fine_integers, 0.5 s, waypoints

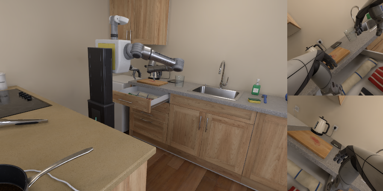R 589 -114 1049, 23 9 -97, 97 5 24, 71, tips 11 7 134, 25 94 136, 7 95 135, -11 95 131. L 545 120 1027, 23 -12 -96, -95 21 -25, 57, tips 13 -14 134, 25 -87 135, 7 -88 135, -11 -90 132. Base. Camera -1046 -1164 1400, 77 57 -28, 61 -80 4
58938,-11398,104866,20616,21992,3395,7144,1145,711,13412,2504,9449,13564,662,9503,13529,-1130,9509,13132,54493,11955,102695,-18796,23529,-3680,5746,1256,-1372,13372,2480,-8658,13508,653,-8818,13520,-1122,-8993,13170,0,0,0

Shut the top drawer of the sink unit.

57635,-16002,105305,19606,22673,2415,7143,1128,723,13411,2432,9466,13502,658,9506,13525,-1126,9525,13132,45977,13628,100048,-15078,25921,-3367,4149,1415,-2131,13367,2479,-7788,13511,650,-7826,13520,-1120,-7942,13172,5,10,-5
